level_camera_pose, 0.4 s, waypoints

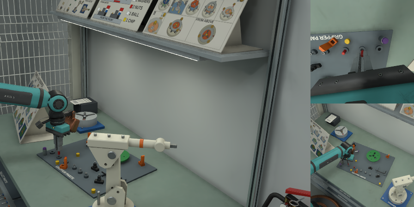R -406 737 1458, 0 100 0, -81 0 58, 9. Base. Camera 797, 1 33 94, 100 -4 0
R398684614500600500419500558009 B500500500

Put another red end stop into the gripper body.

R401673636500600500419500558000
